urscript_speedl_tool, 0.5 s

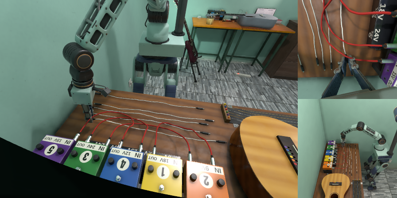R -249 472 382, -15 99 -2, 10 -1 -100, 9. Base. Camera 545, 1 69 73, 100 -1 0

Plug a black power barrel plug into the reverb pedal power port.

speedl(in_tool([-0.026, 0.038, -0.099, -0.15, 0.00, -1.08]), a=5)
rq_move(255)
set_base([0.000, 0.000, 0.000])
